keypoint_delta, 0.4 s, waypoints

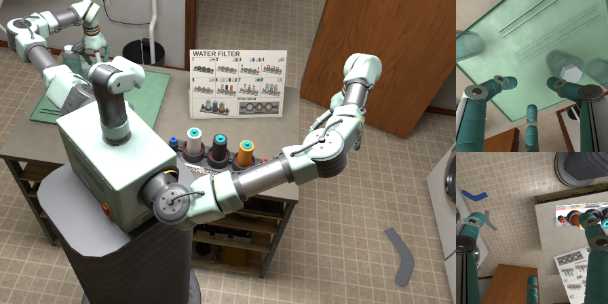R 415 886 827, 0 100 0, -68 0 74, 142, tips 0 -82 147, 71 41 147, -71 41 147. L -432 1111 1327, 0 100 -1, -99 1 12, 51, tips 0 34 147, 29 -17 147, -29 -17 147. Base. Camera 1321, 7 78 63, 100 -9 0

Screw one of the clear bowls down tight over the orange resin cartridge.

R500500500 L432525547496499474502500526t500500500i500500500m500500500 B500500500
